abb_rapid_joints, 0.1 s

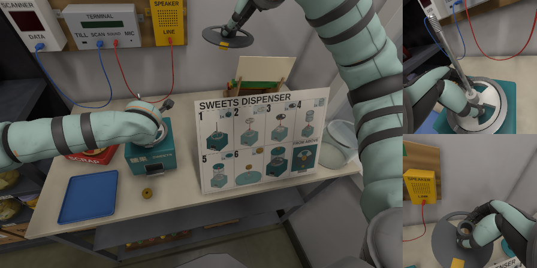R joints 76 63 -23 112 108 -137 153, 541 -241 419, 38 38 -84, 70 -71 0, 29, tips 13 16 104, 18 58 105, 3 59 105. L joints 87 30 -78 99 73 -109 173, 550 -10 151, 29 -34 -90, -77 -64 -1, 46, tips 13 -10 105, 18 -68 105, 3 -69 105. Torso joints 245. Base. Head -19 42. Camera 137 -29 567, 61 -24 -75, -32 -95 4
T_ROB_R: MoveAbsJ [76.3,63.0,-22.8,111.7,107.7,-137.0,152.8], vmax, fine, tool0;
T_ROB_R: g_MoveTo 29.3;
T_ROB_R: Set_thumb [12.9,16.3,104.2];
T_ROB_R: Set_index [18.2,57.8,105.4];
T_ROB_R: Set_middle [3.2,58.7,105.2];
T_ROB_L: MoveAbsJ [86.7,30.4,-78.3,99.1,72.9,-108.9,172.8], vmax, fine, tool0;
T_ROB_L: g_MoveTo 46.0;
T_ROB_L: Set_thumb [12.8,-9.8,104.6];
T_ROB_L: Set_index [18.1,-68.2,105.5];
T_ROB_L: Set_middle [3.2,-68.7,104.9];
Set_torso [244.6];
Set_base [0.0,0.0,0.0];
Set_head [-19.0,42.0];

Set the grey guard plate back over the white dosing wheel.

T_ROB_R: MoveAbsJ [77.3,63.4,-23.4,111.2,108.2,-136.8,152.9], vmax, fine, tool0;
T_ROB_R: g_MoveTo 14.3;
T_ROB_R: Set_thumb [14.1,31.4,101.2];
T_ROB_R: Set_index [17.6,48.7,103.2];
T_ROB_R: Set_middle [3.5,53.4,103.1];
T_ROB_L: MoveAbsJ [85.5,31.3,-75.6,101.1,74.2,-112.2,173.0], vmax, fine, tool0;
T_ROB_L: g_MoveTo 46.3;
T_ROB_L: Set_thumb [12.6,-9.6,104.5];
T_ROB_L: Set_index [18.1,-68.3,105.4];
T_ROB_L: Set_middle [3.3,-68.7,104.8];
Set_base [0.0,0.1,0.0];
Set_head [-18.9,42.0];
